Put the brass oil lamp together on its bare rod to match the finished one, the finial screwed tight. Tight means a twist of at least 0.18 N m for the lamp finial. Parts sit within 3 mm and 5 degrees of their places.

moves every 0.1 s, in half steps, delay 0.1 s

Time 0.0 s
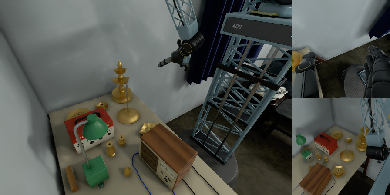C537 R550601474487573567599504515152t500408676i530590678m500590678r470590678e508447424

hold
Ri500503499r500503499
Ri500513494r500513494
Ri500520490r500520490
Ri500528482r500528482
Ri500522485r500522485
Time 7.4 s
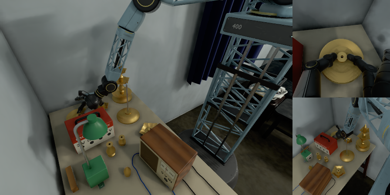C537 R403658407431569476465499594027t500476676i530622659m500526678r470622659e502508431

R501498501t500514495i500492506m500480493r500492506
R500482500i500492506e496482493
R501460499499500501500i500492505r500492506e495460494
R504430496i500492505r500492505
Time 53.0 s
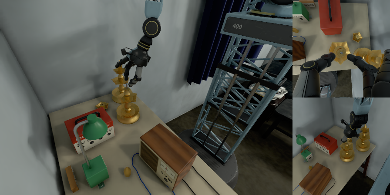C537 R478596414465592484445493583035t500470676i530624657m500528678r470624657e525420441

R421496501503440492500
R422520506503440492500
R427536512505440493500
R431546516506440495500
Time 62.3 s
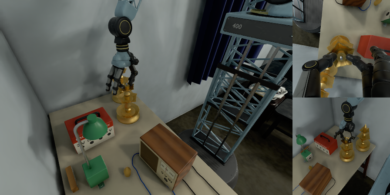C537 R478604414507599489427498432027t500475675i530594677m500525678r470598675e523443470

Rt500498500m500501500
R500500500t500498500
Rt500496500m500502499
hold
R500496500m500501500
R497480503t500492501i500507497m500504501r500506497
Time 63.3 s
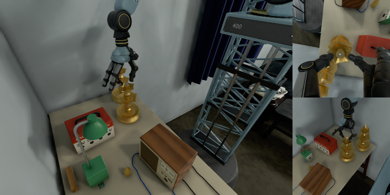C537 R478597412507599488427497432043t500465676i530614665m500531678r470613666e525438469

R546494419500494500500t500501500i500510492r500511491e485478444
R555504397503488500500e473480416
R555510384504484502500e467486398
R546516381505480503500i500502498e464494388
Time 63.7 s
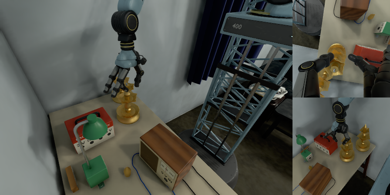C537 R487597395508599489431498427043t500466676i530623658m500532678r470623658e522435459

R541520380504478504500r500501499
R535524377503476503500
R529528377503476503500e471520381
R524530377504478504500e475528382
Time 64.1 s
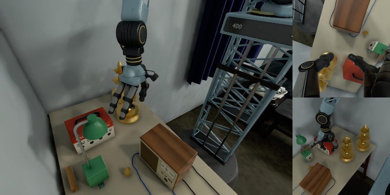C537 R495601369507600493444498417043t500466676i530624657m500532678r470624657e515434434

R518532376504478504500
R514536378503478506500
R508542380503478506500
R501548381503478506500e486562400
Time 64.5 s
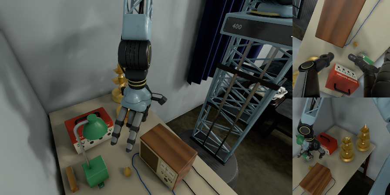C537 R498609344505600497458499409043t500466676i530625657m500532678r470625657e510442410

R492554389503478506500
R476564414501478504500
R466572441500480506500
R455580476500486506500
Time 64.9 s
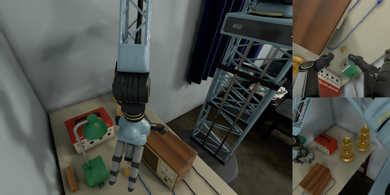C537 R494623322502600500475501403043t500466676i530625657m500532678r470625657e506461389

R450584502498492504500e485580492
R461574513500496503500e487570501
R478556514e493546504
R491530508e497524497
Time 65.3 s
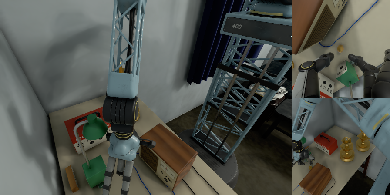C537 R486638322501600501479501402043t500466676i530625657m500532678r470625657e504476388

R497514505
R497502503499500501500
R499500501
hold
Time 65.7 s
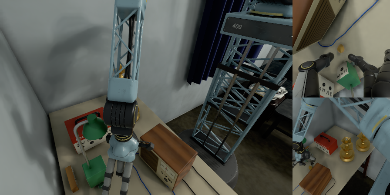C537 R486640323500600500479500402043t500466676i530625657m500532678r470625657e503477388

hold
R501512501
R503528503
R503548503
R501558501
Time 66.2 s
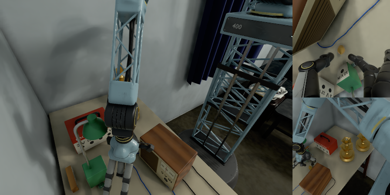C537 R486644323500600500479500402043t500466676i530625657m500532678r470625657e503479387

R501558501e499552490
R501548501t500501500m500498500
R501534501t500504500m500495500
R500522500m500495500
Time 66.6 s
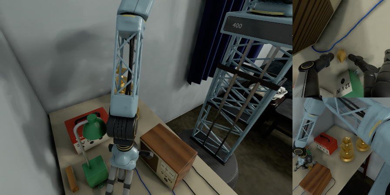C537 R486656323501600500479500402040t500467676i530625657m500530678r470625657e503491384

R500512500t500504500m500495500
Rt500504500m500495500
Rt500504500m500495500
Rt500504500m500499500
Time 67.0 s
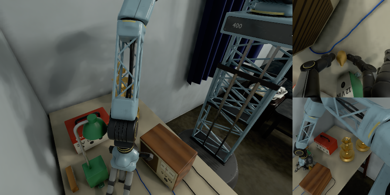C537 R486658323500600500479500402030t500471676i530625657m500525678r470625657e503492384

Rt500504500
Rt500501500
Rt500502499i500499502m500493498r500499501
Rt500506498i500494505m500487496r500494505
R500496500t500509497i500493506m500483494r500493506
R500482500i500490508m500485495r500492506
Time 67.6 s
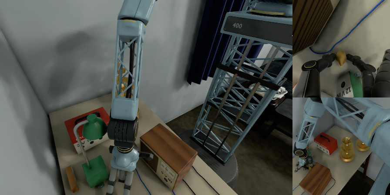C537 R486658323500600500479500402027t500473675i530624658m500523678r470623658e503492384

R501462499500498500500t500509497i500493505r500492506
R506438497500494500500i500495503r500492506e498450513
R511416498500486500500i500498501r500492505e499432520
R520400501500466500500i500501499r500492505e501418526
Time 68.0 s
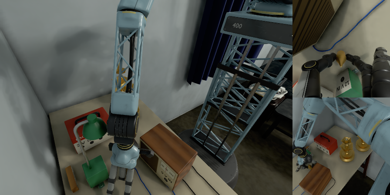C537 R487648323500600500482500402025t500474675i530606672m500522678r470612666e503481386

R525394510501444499500r500492505e504410537
R521398532501428499500r500492505e501420561
R511406554501420499500i500505497r500492505e500428584
R500420575501420499500r500491504e500440596
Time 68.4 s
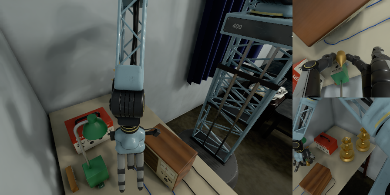C537 R491627327499600500524500403025t500474675i530603673m500522678r470603672e504463397

R492434585501422499500e503450599
R489446590501424499500e506460602
R488454591501424499500e509464600
R485458591500426500500e511470600
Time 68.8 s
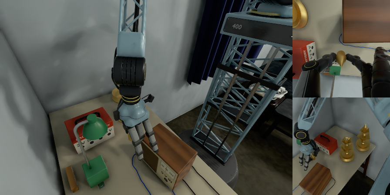C537 R490614345499600500573500431025t500474675i530608670m500522678r470595676e505454418

R485462591500428500500e514476597
R485464588501430499500e519476596
R485466588501432499500e522480590
R485468586500432500500e525482588
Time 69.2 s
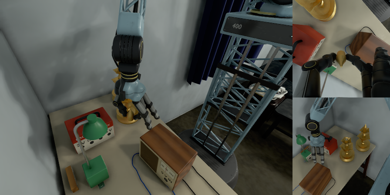C537 R487606364500600500598500478025t500474675i530608670m500522678r470595676e509448438

R484468587500432500500e528482585
R487470587501434499500e529486584
R487472584500436500500e532488581
R485472586500440500500e535488578
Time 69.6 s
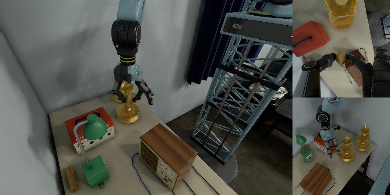C537 R484599382500600500596500527025t500474675i530608670m500522678r470595676e516445456

R484470593500446500500e541486582
R485470591500458500500e541486573
R489476574500476500500e535488557
R493484549
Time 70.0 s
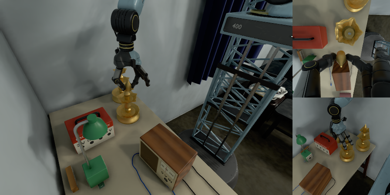C537 R481594401500600500581500559025t500474675i530608670m500522678r470595676e524442471

R494492527
R497496511
R498498504
R500498503
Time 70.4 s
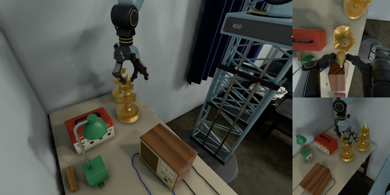C537 R481592406500600500580500560025t500474675i530608670m500522678r470595676e526441474

hold
hold
hold
R495502518
R488504535
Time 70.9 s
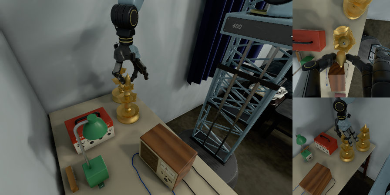C537 R480592406500600500580500560025t500474675i530608670m500522678r470595676e526441474

R486508542
R490510536
R495512521e503514516
R498510507
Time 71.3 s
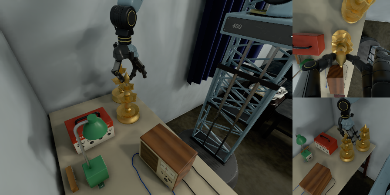C537 R478594414500600500580500560025t500474675i530608670m500522678r470595676e528443478

R500508500
R499506499
R500506497
R500506500
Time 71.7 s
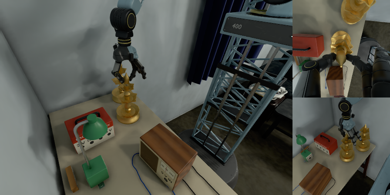C537 R478596414500600500580500560025t500474675i530608670m500522678r470595676e527445478

hold
hold
hold
R501504501
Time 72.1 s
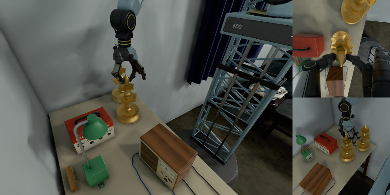C537 R478597414500600500580500560025t500474675i530608670m500522678r470595676e527445478

R503508500500504500500
R501506499500536500500e488474460
R500502500500570500500
R500498500501586499500
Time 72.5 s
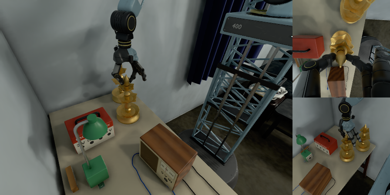C537 R478598414500600499586500551025t500473675i530608670m500521677r470595676e526444475

R500498503500590500500
R500498503500590500500
R499498501500590500500e496476466
R499498501500590500500
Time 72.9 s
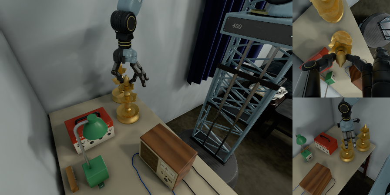C537 R478598414500600500599500490025t500473675i530608670m500522677r470595676e524437466

R500498503500590500500
R500498503500592500500e495478459
R499498501501594499500
R498498504501594499500
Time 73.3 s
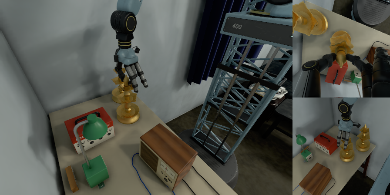C537 R478598414500600499572499430025t500474675i530608670m500522678r470595676e523432458

R498498504501596501500
R500498503501600501500
R498498504500602500500e496480447
R498498504501604499500
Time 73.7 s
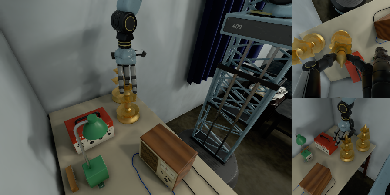C537 R478598414500600500509500400025t500475675i530608670m500523678r470595676e522427447

R498496504501606499500
R498498504503608500500
R498498504501608501500
R500496506500608500500
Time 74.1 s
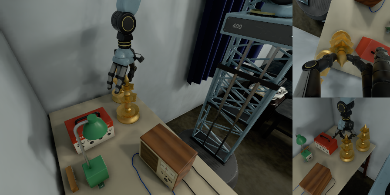C537 R478598414500600500430500429025t500475675i530608670m500523678r470595676e521423431

R500496506500608500500e501492459
R498498507501606499500
R500496506501606499500
R500496506500608500500
